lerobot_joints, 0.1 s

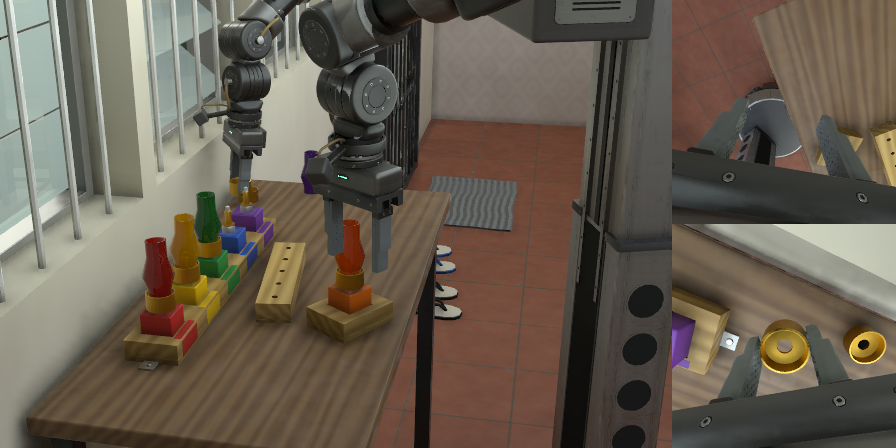R joints 66 41 -107 73 -48 -11 106, 534 -373 875, 11 2 -99, 27 -96 1, 43. L joints 88 55 -115 118 -67 -13 7, 409 368 1031, 0 0 -100, 60 -80 -1, 67. Torso joints 945. Base. Camera 579 1465 1511, -12 -92 -37, -99 13 -1
{"right_j1.pos": 66.1, "right_j2.pos": 40.7, "right_j3.pos": -106.9, "right_j4.pos": 73.5, "right_j5.pos": -47.6, "right_j6.pos": -10.8, "right_j7.pos": 106.0, "right_grip.pos": 39, "left_j1.pos": 88.2, "left_j2.pos": 55.4, "left_j3.pos": -114.6, "left_j4.pos": 117.5, "left_j5.pos": -67.3, "left_j6.pos": -12.5, "left_j7.pos": 6.7, "left_grip.pos": 61, "t1.pos": 945.3, "forward.pos": 0.0, "left.pos": 0.0, "turn_left.pos": 0.0}

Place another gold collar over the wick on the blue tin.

{"right_j1.pos": 71.3, "right_j2.pos": 41.3, "right_j3.pos": -107.8, "right_j4.pos": 83.6, "right_j5.pos": -52.5, "right_j6.pos": -12.4, "right_j7.pos": 104.9, "right_grip.pos": 32, "left_j1.pos": 88.2, "left_j2.pos": 55.4, "left_j3.pos": -114.6, "left_j4.pos": 117.4, "left_j5.pos": -67.2, "left_j6.pos": -12.5, "left_j7.pos": 6.6, "left_grip.pos": 61, "t1.pos": 944.9, "forward.pos": 0.0, "left.pos": 0.0, "turn_left.pos": 0.0}
